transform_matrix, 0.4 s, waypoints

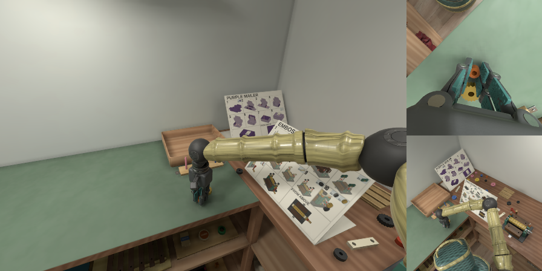R 564 347 25, 0 0 -100, 4 100 0, 19. Base. Camera 127 50 598, 74 48 -47, 55 -84 0
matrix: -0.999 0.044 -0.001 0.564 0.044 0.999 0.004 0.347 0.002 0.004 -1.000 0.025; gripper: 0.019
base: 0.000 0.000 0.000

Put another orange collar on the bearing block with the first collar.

matrix: -0.999 0.045 -0.001 0.565 0.045 0.999 0.005 0.326 0.001 0.005 -1.000 0.044; gripper: 0.011
